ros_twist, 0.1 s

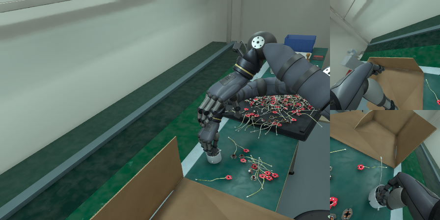R 550 -290 50, -12 -1 -99, 84 54 -11, 0, tips 15 41 123, 18 54 125, 6 44 71, -10 40 63, -22 39 57. L 618 -53 377, 0 0 -100, -100 0 0, 96, tips 15 12 123, 21 -106 124, 4 -106 125, -13 -107 122, -28 -104 102. Camera 870 547 765, -13 -87 -48, -97 20 -9

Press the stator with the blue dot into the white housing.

right_twist: {linear: {x: 0.003, y: -0.001, z: -0.028}, angular: {x: -0.04, y: 0.22, z: 0.00}}
right_gripper: {position: 0.001}
right_thumb: {thumb_x: 0.000, thumb_y: 0.000, thumb_z: 0.000}
right_index: {index_x: 0.000, index_y: 0.000, index_z: 0.000}
right_middle: {middle_x: 0.000, middle_y: 0.000, middle_z: 0.000}
right_ring: {ring_x: 0.000, ring_y: 0.000, ring_z: 0.000}
right_little: {little_x: 0.000, little_y: 0.000, little_z: 0.000}
left_twist: {linear: {x: 0.000, y: 0.000, z: 0.000}, angular: {x: 0.00, y: 0.00, z: 0.00}}
left_gripper: {position: 0.096}
left_thumb: {thumb_x: 0.000, thumb_y: 0.000, thumb_z: 0.000}
left_index: {index_x: 0.000, index_y: 0.000, index_z: 0.000}
left_middle: {middle_x: 0.000, middle_y: 0.000, middle_z: 0.000}
left_ring: {ring_x: 0.000, ring_y: 0.000, ring_z: 0.000}
left_little: {little_x: 0.000, little_y: 0.000, little_z: 0.000}
